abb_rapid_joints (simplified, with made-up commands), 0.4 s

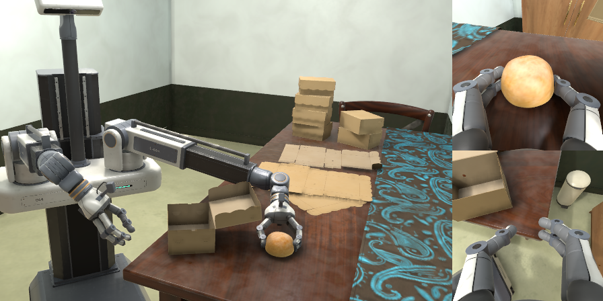R joints -5 99 83 37 -71 34, 640 23 86, 38 60 -70, 84 -54 0, 35, tips 0 -27 145, 12 26 147, -12 26 146. L joints 37 84 230 70 -68 -1, 761 435 22, 79 -50 -36, -55 -83 -5, 71, tips 0 45 146, 12 -44 147, -12 -44 146. Torso joints 452. Camera 1625 -199 652, -84 44 -32, 45 89 3
T_ROB_R: MoveAbsJ [-5.3,98.8,83.3,36.5,-70.9,34.2], v10, fine, tool0;
T_ROB_R: g_MoveTo 35.5;
T_ROB_R: Set_thumb [0.0,-26.7,145.3];
T_ROB_R: Set_index [11.5,25.9,146.5];
T_ROB_R: Set_middle [-11.5,25.9,146.4];
T_ROB_L: MoveAbsJ [36.7,83.8,229.9,69.7,-68.2,-1.3], v10, fine, tool0;
T_ROB_L: g_MoveTo 71.4;
T_ROB_L: Set_thumb [0.0,44.9,145.6];
T_ROB_L: Set_index [11.5,-43.6,146.6];
T_ROB_L: Set_middle [-11.5,-43.6,146.4];
Set_torso [451.8];

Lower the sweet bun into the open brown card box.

T_ROB_R: g_MoveTo 35.9;
T_ROB_R: Set_thumb [0.0,-26.8,145.2];
T_ROB_R: Set_index [11.5,26.4,146.3];
T_ROB_R: Set_middle [-11.5,26.2,146.5];
T_ROB_L: MoveAbsJ [36.7,83.6,227.8,69.7,-66.6,-0.8], v30, fine, tool0;
T_ROB_L: g_MoveTo 68.7;
T_ROB_L: Set_thumb [0.0,44.2,145.4];
T_ROB_L: Set_index [11.5,-42.6,147.0];
T_ROB_L: Set_middle [-11.5,-42.2,146.3];
